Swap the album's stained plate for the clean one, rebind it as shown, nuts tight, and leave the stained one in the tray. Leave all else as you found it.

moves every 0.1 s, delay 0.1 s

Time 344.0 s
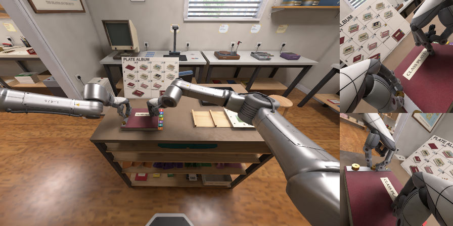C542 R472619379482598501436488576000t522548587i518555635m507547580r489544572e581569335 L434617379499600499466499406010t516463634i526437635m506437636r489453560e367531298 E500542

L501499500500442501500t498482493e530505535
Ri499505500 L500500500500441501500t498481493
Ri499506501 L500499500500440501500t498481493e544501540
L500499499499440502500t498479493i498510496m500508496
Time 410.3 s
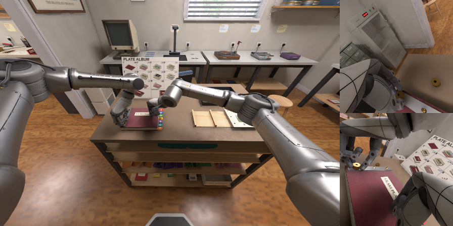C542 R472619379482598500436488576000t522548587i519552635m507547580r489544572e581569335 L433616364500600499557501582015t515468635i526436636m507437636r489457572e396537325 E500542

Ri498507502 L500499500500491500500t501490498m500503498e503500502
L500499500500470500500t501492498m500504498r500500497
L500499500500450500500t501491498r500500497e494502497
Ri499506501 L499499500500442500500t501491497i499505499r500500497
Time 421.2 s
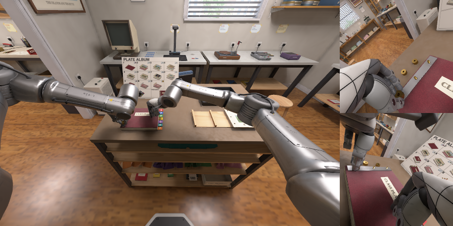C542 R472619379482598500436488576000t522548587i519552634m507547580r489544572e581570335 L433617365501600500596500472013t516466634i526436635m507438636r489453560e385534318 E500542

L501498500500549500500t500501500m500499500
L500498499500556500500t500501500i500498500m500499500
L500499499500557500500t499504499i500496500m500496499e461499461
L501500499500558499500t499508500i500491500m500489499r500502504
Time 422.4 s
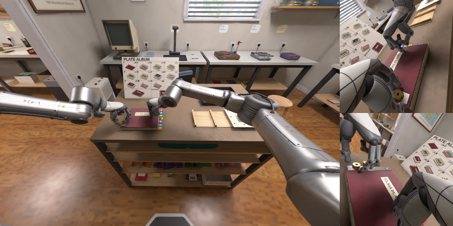C542 R472619379482598500436488576000t522548587i519551634m507547580r489544572e581569335 L434616365499600500431499427034t514475634i526424635m507424635r489456571e365521291 E500542

L499498501500515500500e519480514
L501499501500516501500
L502500499499523501500
L501500498499532501500
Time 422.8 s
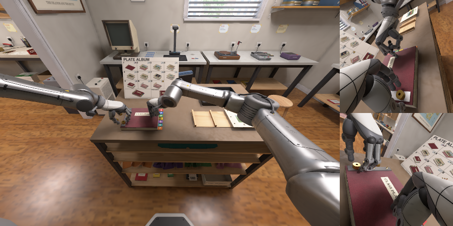C542 R472619379482598500436488576000t522548587i519552635m507547580r489544572e581570335 L433616365500600501416500446034t514475634i526424635m507424635r489456571e370514295 E500542

L501499498499541500500e499537517
L502499499499548500500
L503499500499553500500e520528534
L502501500499556500500
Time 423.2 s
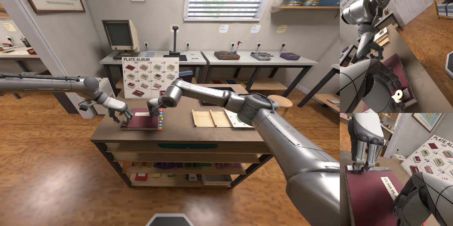C542 R472619379482598500436488576000t522548587i519551634m507547580r489544572e581570335 L433616365499600501400499497034t514475634i526424635m507424635r489456571e369528299 E500542

L501501500499557500500e534521540
L500501500499558501500t500501500
L500500500499557502500t500497500i500503500m500503500e540512536
Ri499504501 L501501500499557502500i500504500m500504500
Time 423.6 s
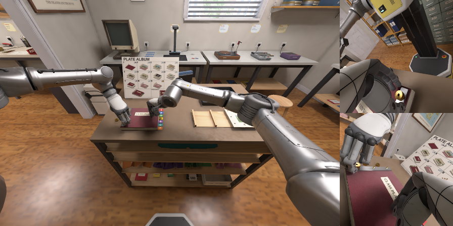C542 R472619379482598500436488576000t522548587i519551634m507547580r489544572e581569335 L434616365501600501429500571034t514475634i526424635m507424635r489456571e380536313 E500542

L501500500500557502500m500504500e535505525
L500501500500558502500t500497500i500504500m500504500
Ri499505501 L500501500501558503500t500497500i500504500m500504500e524502515
Ri499506501 L500501500501557502500i500504500m500504500
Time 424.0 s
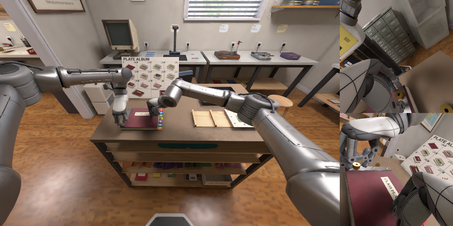C542 R472619379482598500436488576000t522548587i519551634m507547580r489544572e581569334 L434616364502600500503500600027t515472634i526429635m507429635r489456571e392538323 E500542

L500500500501541502500t500497500i500504500m500504500
Ri499507502 L500499500500519502500t500497500i500504500m500504500
Lt500497500i500504500m500504500
Ri499507502 Lt500497500i500504500m500504500
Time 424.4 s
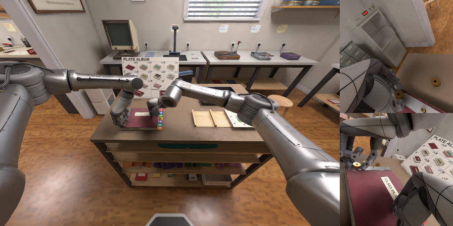C542 R472619379482598500436488576000t522548587i519551634m507547580r489544572e581569335 L434617364501600499557500582019t515468634i526434635m507434635r489456571e395539325 E500542

L500500500501500501500t500497500i500505500m500504500
Lt500499500i500499500m500499500
L500500500500493500500t500497499i499501499m500501499r500500499e504498502
L500500500500472500500t500493498i499503498m500503498r500500497
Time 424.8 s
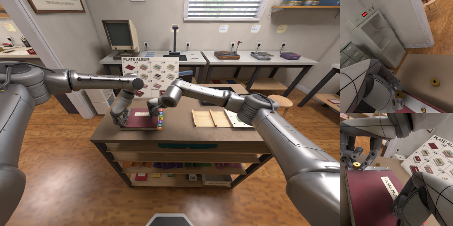C542 R472619379482598500436488576000t522548587i519552634m507547580r489544572e581569335 L433616365500600500557500582014t516467634i526436636m507436636r489456571e395539325 E500542

L500499500500452500500t501490497i499506498m500506498
L500499500500442500500t501491497r500500497e487503493
L500499500500441500500t500491497r500500497
L500499499500440500500t500491498r500500497e473497481
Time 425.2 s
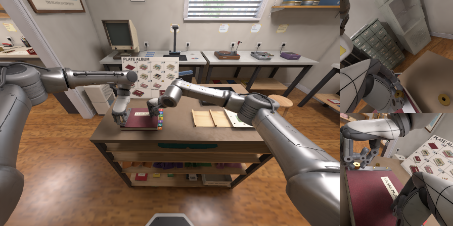C542 R472619379482598500436488576000t522548587i519552634m507547580r489544572e581569335 L433617365500600500504500600012t516465633i526436635m507437635r489456568e393539323 E500542

L500499499500440499500t500491498r500500497
L500499499500440499500t500491498r500499497e466492472
Ri498507502 L499499500500441499500t500490497r500499497
L500498500501442499500t500490497r500499497e467486465
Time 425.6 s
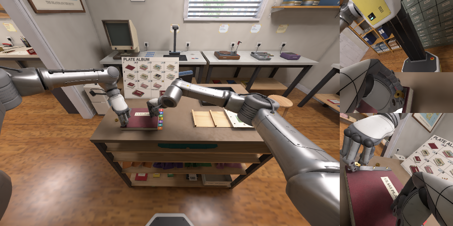C542 R472619379482598500436488576000t522548587i519552634m507547580r489544572e581569335 L434617365499600500427499569012t516465634i526437635m507437635r489456565e380536314 E500542

L500498499501444499500t500491497r500499497
L500498499501450499500t500491498e480479470
L500498499501458499500t500491498r500499498
L501499499501464499500t500491498
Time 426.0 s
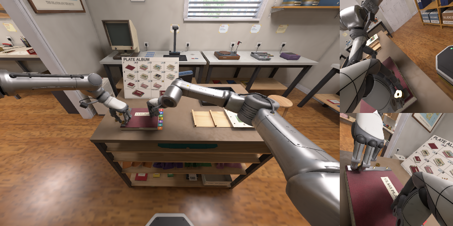C542 R472619379482598500436488576000t522548587i518552635m507547580r489544572e581569335 L433617365499600499400499498012t516465634i526436635m507437635r489454561e369529300 E500542

Ri499505501 L500499499501469500500t500491498e500476489
L500499499501473500500t500491498
Ri499504501 L500499500501475500500t500492497e507477497
L501499499501478500500t500492497i498506498e500492495
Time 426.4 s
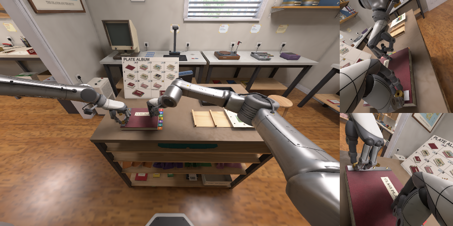C542 R472619379482598500436488576000t522548587i518553635m507547580r489544572e581569335 L433617365499600499412499453012t516464634i526436635m507437635r489454560e368519295 E500542

L502499498500480499500t500492497
L502499498501480499500t500492497
Ri499502501 L501499498501478500500t500491498
Ri499502501 L501499498501470500500t500491498
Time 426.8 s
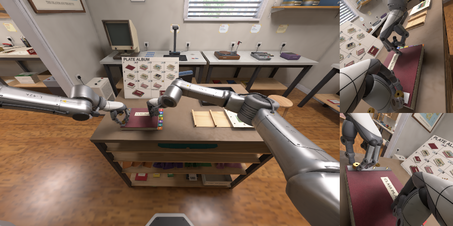C542 R472619379482598500436488576000t522548587i518553635m507547580r489544572e581569335 L433616365500600499427499431012t516465634i526436635m507437635r489454560e365520291 E500542

Ri499503501 L501499499501460500500t500492498
L501499499501451500500t500492498
Ri499504501 L501499499501446500500t500492497e511516523
L502499500501443500500t500492497
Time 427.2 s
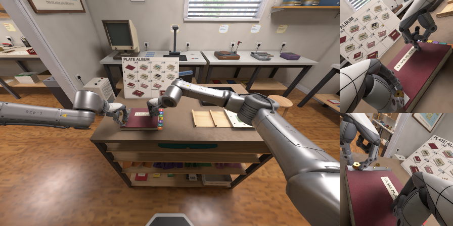C542 R472619379482598500436488576000t522548587i519552635m507547580r489544572e581570335 L433616365500600499476499403012t516465634i526436635m507437635r489454560e362532290 E500542

L502499500501441501500t500492498e532506544
Ri499505501 L502499499500440501500t500491498
L502498499499441502500t500491498e543502546
L501498499499441502500t500491497e546496542
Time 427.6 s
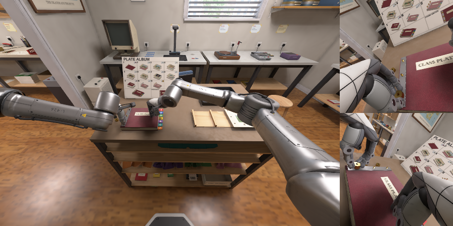C542 R472619379482598500436488576000t522548587i519551634m507547580r489544572e581569335 L433616365502600500556499417012t516465634i525436635m507438635r489454560e372534305 E500542

Ri499506502 L502498499499446502500t500491497
L502498499499466502500t500490497
L501498499499487502500t500491497
Ri499505501 Lt499491498
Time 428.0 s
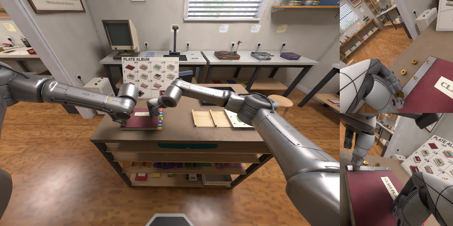C542 R472619379482598500436488576000t522548587i518552635m507547580r489544572e581569335 L433616365501600500596499473012t516465634i525436635m507437635r489454560e385534318 E500542

Ri499504501 Lt499491498
Lt500488496i499506498m499505497
Ri499502501 L501500500t500483494i499508497m499507496r500500501
Ri500501501 Lt500482494i499509497m499508496
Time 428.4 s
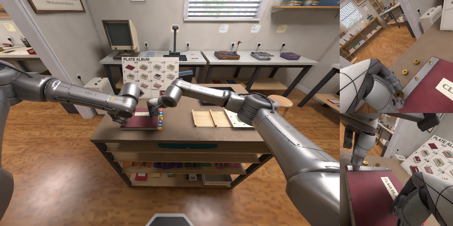C542 R472619379482598500436488576000t522548587i518553635m507547580r489544572e581569335 L433616365500600500597500475012t516465634i525436635m507438635r489454560e386534318 E500542

Ri499502501 L501499500t500483495i498510497
Ri499503501 L500497500t500483495r500499500
L500495500t500483495
L501495499t500483495
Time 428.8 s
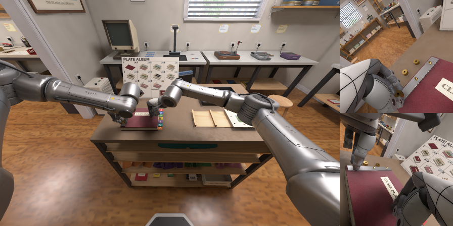C542 R472619379482598500436488576000t522548587i518552635m507547580r489544572e581569335 L433616365500600500597500475011t516464634i526436635m506438634r489454561e386534318 E500542

L501496499t500483494
Lt500483494
Lt499483494
Lt499483494
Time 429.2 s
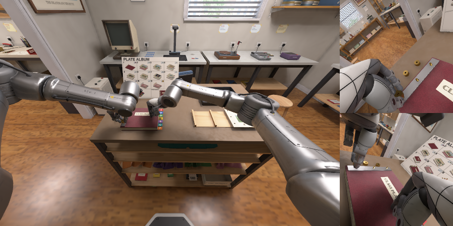C542 R472619379482598500436488576000t522548587i518552635m507547580r489544572e581569335 L433614365500600500597500475011t516464634i526436635m506438634r489453560e386533318 E500542

L499499500t499485495m501508497
L494497499t499487495i499509497m501507497
Ri499502500 L488495499500506500500t498488496i499508497m500506498
L480496500500527500500t498489497i499507498e472493475
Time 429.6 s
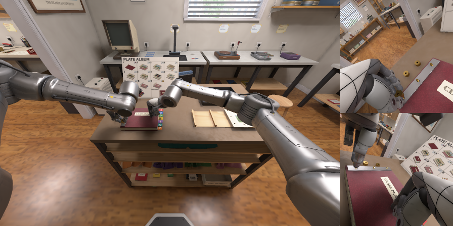C542 R472619379482598500436488576000t522548587i518552635m507547580r489544572e581569335 L432614365500600500597500475011t516464634i526437635m507437635r489453560e385533317 E500542

L473500500500547500500t498489497i498506498m500505498e455495457
Ri500501500 L471504498500558499500t498489497e447499443
L473509498501561499500t498489497m500504498e449504437
L479516498501562499500t498490497e457506440
